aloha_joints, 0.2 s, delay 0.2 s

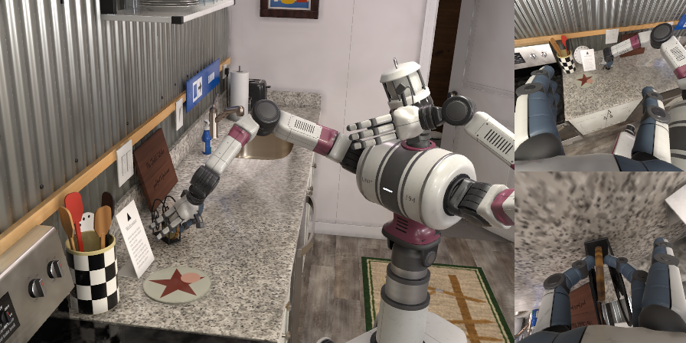R joints 126 41 30 82 -91 -63 36, 627 -496 974, 18 -47 -86, 98 5 17, 12, tips 0 -17 144, 23 83 144, 0 13 146, -23 87 141. L joints 138 61 101 120 124 50 -81, 403 82 1424, 44 -83 -35, -89 -44 -7, 126, tips 0 76 145, 23 -74 147, 0 -74 147, -23 -74 147. Torso joints 219. Camera 1446 1021 1819, -56 -75 -35, -80 59 3
[2.409, 1.067, 1.760, 2.092, 2.160, 0.868, -1.420, 1.00, 0.000, 0.076, 0.145, 0.023, -0.074, 0.147, 0.000, -0.074, 0.147, -0.023, -0.074, 0.147, 2.206, 0.718, 0.520, 1.440, -1.590, -1.107, 0.620, 0.10, 0.000, -0.017, 0.144, 0.023, 0.083, 0.144, 0.000, 0.013, 0.146, -0.023, 0.087, 0.141, 0.219]

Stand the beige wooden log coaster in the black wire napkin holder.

[2.409, 1.067, 1.760, 2.092, 2.160, 0.868, -1.420, 1.00, 0.000, 0.076, 0.145, 0.023, -0.074, 0.147, 0.000, -0.074, 0.147, -0.023, -0.074, 0.147, 2.207, 0.718, 0.519, 1.442, -1.591, -1.107, 0.622, 0.18, 0.000, -0.023, 0.144, 0.023, 0.098, 0.134, 0.000, 0.021, 0.146, -0.023, 0.102, 0.130, 0.219]
